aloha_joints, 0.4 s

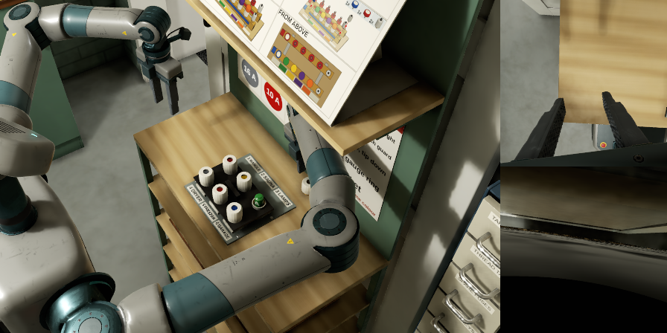R joints 96 16 -96 80 -91 84 -113, 709 -42 63, 14 0 -99, -5 -100 0, 56. L joints 97 62 -85 115 -83 98 -117, 528 355 116, 1 0 -100, 16 -99 0, 56. Torso joints 635. Base. Camera 54 -696 1202, 37 52 -77, 81 -59 -1
[1.695, 1.081, -1.484, 2.003, -1.441, 1.718, -2.050, 0.44, 1.682, 0.285, -1.668, 1.397, -1.584, 1.463, -1.976, 0.44, 0.635, 0.000, 0.000, 0.000]

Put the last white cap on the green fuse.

[1.695, 1.081, -1.484, 2.003, -1.441, 1.718, -2.050, 0.44, 1.642, 0.285, -1.687, 1.402, -1.618, 1.428, -1.965, 0.44, 0.635, 0.000, 0.000, 0.000]
